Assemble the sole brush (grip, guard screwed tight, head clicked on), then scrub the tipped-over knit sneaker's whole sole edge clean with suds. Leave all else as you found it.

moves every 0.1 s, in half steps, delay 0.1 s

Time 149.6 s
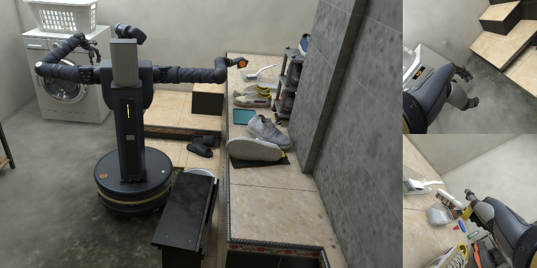C532 R592680767576565501553437556000t566596578i521546590m505541585r489540580l471545571e535659670 L320682766500600500467500405050t515486624i523421625m506421625r490460566l478461560e265672690

R639522509476518498500
R621526510476514501500i500498494
R599526510478510502500
R566520507486506501500
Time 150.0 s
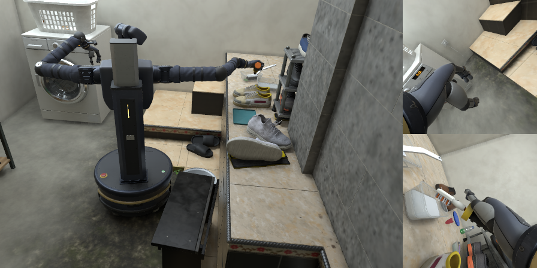C532 R621685767575563479561447559000t566596578i521546589m505540584r489539579l471545571e536662687 L320683766500600500467500406050t515486624i523421625m506421625r490460566l478461560e265672690

R536512505490504500500
R515504503
hold
R498500501i500498495m500500494r500500495
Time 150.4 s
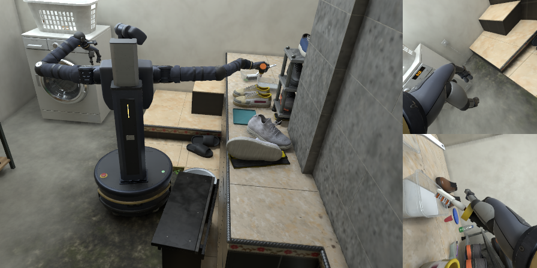C532 R629687767574561473563451560000t566596578i521546589m505540584r489539579l471545571e536664696 L320683766500600500467500406050t515486624i523421625m506421625r490460566l478461560e265672690

hold
hold
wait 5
R501504504
R506512511
